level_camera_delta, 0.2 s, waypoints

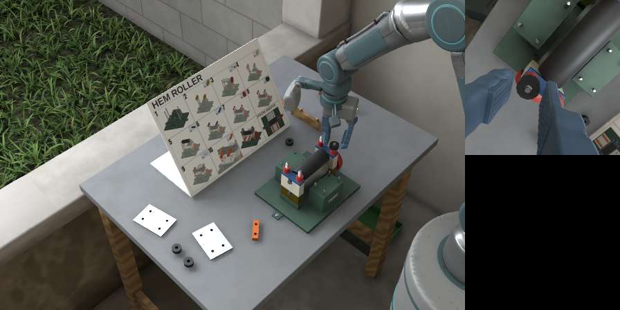R 228 1023 1049, 1 100 1, -93 0 37, 32. Base. Camera 1189, -2 72 70, 100 3 0

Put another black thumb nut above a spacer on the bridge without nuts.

R486480521500482501506 B500500500
